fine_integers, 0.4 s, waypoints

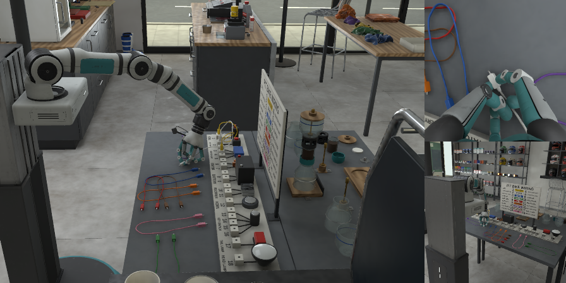R 562 219 13, -40 -30 -87, 69 52 -50, 38, tips 0 28 99, 12 -2 143, 16 21 108, -16 21 108, -12 -2 142. Base. Camera 561 -1636 1022, 6 90 -44, 100 -6 2
56244,21922,1325,-12672,-25287,6727,3835,0,2807,9947,1209,-207,14296,1571,2148,10829,-1621,2139,10841,-1179,-159,14219,0,0,0

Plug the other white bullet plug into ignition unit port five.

56242,21944,3900,-12825,-25515,6468,3838,0,2798,9955,22,-172,13613,1569,2172,10869,-1635,2187,10890,-18,-150,13505,-5,-4,2
